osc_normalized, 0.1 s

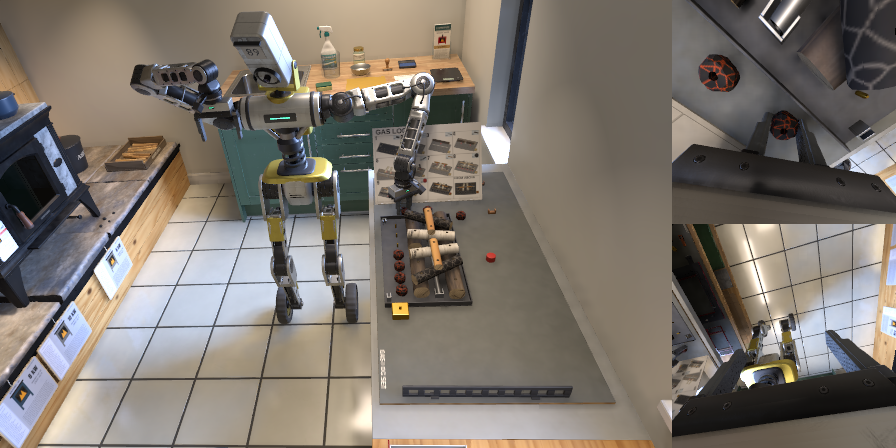R 303 -157 431, 0 0 -100, 0 -100 0, 110. L 193 439 24, 0 0 -100, 51 -86 0, 33. Base. Camera 1615 348 1037, -80 -10 -60, -6 99 -9

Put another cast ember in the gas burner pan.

[0.000, 0.000, 0.000, 0.000, 0.000, 0.000, -1.00, 0.000, 0.000, 0.047, 0.000, 0.000, 0.000, 0.58, 0.000, 0.000, 0.000]
